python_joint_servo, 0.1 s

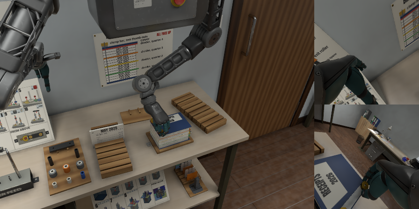R joints 21 19 -106 93 53 -78 -110, 2 -51 112, 0 3 -100, -95 -33 -1, 20, tips 13 27 124, 24 63 126, 6 63 125, -10 40 66. L joints -54 35 13 134 18 -45 22, 284 348 295, 0 0 -100, -100 0 0, 96, tips 15 12 123, 21 -106 124, 4 -106 125, -13 -107 122. Torso joints 681. Base. Camera -777 295 915, 73 -31 -61, -39 -92 0
right.servo_j([0.367, 0.327, -1.856, 1.624, 0.930, -1.360, -1.915])
right.gripper.move(0.020)
right.move_thumb(0.013, 0.027, 0.124)
right.move_index(0.024, 0.063, 0.126)
right.move_middle(0.006, 0.063, 0.125)
right.move_ring(-0.010, 0.040, 0.066)
left.servo_j([-0.940, 0.605, 0.232, 2.346, 0.318, -0.788, 0.380])
left.gripper.move(0.096)
left.move_thumb(0.015, 0.012, 0.123)
left.move_index(0.021, -0.106, 0.124)
left.move_middle(0.004, -0.106, 0.125)
left.move_ring(-0.013, -0.107, 0.122)
torso.move(0.681)
base.move(0.000, 0.000, 0.000)

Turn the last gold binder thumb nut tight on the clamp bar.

right.servo_j([0.264, 0.501, -1.707, 1.720, 0.904, -1.121, -1.640])
right.gripper.move(0.001)
right.move_thumb(0.017, 0.039, 0.121)
right.move_index(0.023, 0.058, 0.124)
right.move_middle(0.006, 0.059, 0.123)
right.move_ring(-0.010, 0.040, 0.063)
left.servo_j([-0.939, 0.603, 0.228, 2.346, 0.314, -0.789, 0.381])
